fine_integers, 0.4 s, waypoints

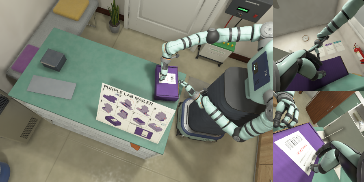R 588 4 972, 14 5 -99, -7 100 4, 30, tips 13 18 104, 18 60 105, 4 61 105. L 440 2 932, 63 -65 -43, -61 -7 -79, 17, tips 13 -24 104, 18 -54 105, 3 -54 105. Base. Camera 751 610 2101, -1 -39 -92, -99 -15 8
58832,391,97232,-1084,29997,669,2999,1252,1798,10411,1759,6029,10504,357,6086,10548,44010,153,93240,-15171,20435,-15862,1702,1259,-2432,10436,1790,-5415,10536,308,-5372,10549,0,0,0

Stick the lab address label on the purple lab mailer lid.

58851,397,96109,-995,30002,649,3033,1235,1797,10406,1762,6023,10507,359,6093,10544,44001,72,93253,-15160,20473,-15871,1746,1299,-2397,10440,1788,-5421,10534,302,-5405,10562,4,-10,0
